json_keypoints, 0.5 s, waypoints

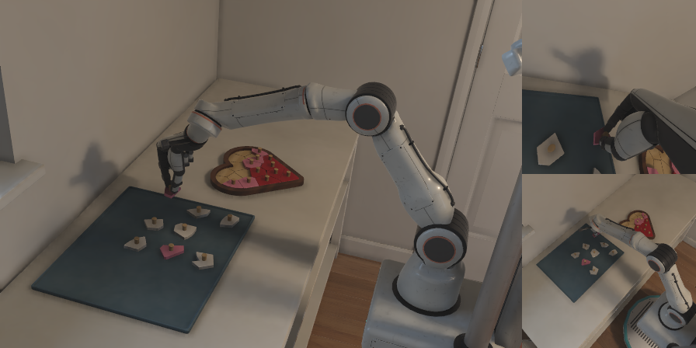R 801 -72 861, 2 2 -100, 81 -58 1, 0, tips 21 51 177, 23 82 177, 9 64 92, -14 60 81, -31 59 74. Base. Camera 159 1271 1775, 24 -83 -50, -95 -31 7
{"arm": {"points": [798.1, -74.4, 980.8, 792.2, -66.2, 860.8, 808.9, -78.1, 860.9], "thumb": [21.4, 50.9, 176.7], "index": [22.9, 81.8, 177.5], "middle": [9.4, 63.6, 91.6], "ring": [-14.2, 60.3, 81.4], "little": [-30.8, 58.7, 73.8]}, "base": [0.0, 0.0, 0.000]}

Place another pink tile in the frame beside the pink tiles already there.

{"arm": {"points": [739.0, -263.9, 981.0, 735.9, -254.6, 861.0, 746.3, -271.7, 861.1], "thumb": [22.2, 56.6, 175.3], "index": [23.6, 76.8, 175.9], "middle": [9.3, 63.6, 91.5], "ring": [-14.6, 59.8, 81.6], "little": [-30.3, 58.6, 73.7]}, "base": [0.1, 0.1, 0.000]}
